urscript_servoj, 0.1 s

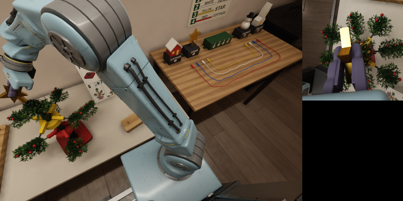R joints -42 27 -10 89 -102 -75 -81, 455 431 455, -20 69 -69, 95 30 2, 11. Torso joints 536. Base. Camera 3 152 810, 49 -25 -83, -46 -89 0
servoj([-0.7247, 0.4725, -0.1805, 1.5464, -1.7869, -1.3021, -1.4077])
rq_move(215)
set_torso([0.536])
set_base([0.000, 0.000, 0.0000])

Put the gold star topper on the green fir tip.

servoj([-0.7248, 0.4730, -0.1804, 1.5511, -1.7858, -1.2982, -1.4141])
rq_move(76)
set_base([0.000, 0.000, -0.0001])
